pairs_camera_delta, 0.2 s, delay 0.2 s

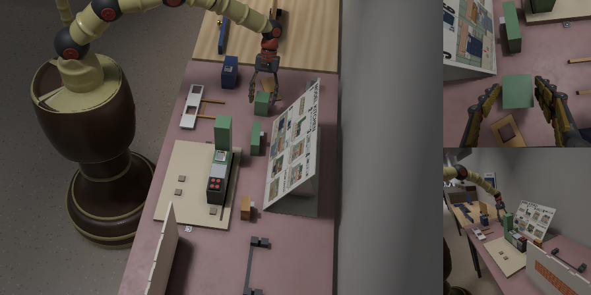R 166 -197 1956, -9 91 41, -97 -17 16, 74. Base. Camera 1511, -2 -61 -79

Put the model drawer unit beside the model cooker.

position x=+0 y=+2 z=+1 rotation rx=+0.4 ry=+0.1 rz=-0.1 grip=-30 | base forward=+0 left=+0 turn_left=+0.0
